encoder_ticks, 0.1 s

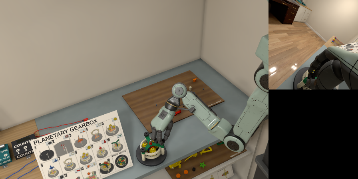R joints -37 6 118 43 -108 -57, 311 349 120, -5 6 -100, -39 92 7, 17, tips 20 38 149, 31 73 150, 8 74 150, -13 51 68. Torso joints 668. Base. Camera -620 694 1271, 75 -18 -64, -30 -95 -8
1630,2116,3390,2532,822,1402,17,20,38,149,31,73,150,8,74,150,-13,51,68,668,0,0,2048

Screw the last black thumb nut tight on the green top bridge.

1627,2116,3390,2526,820,1403,2,20,45,146,31,70,149,8,70,148,-13,51,68,668,0,0,2048
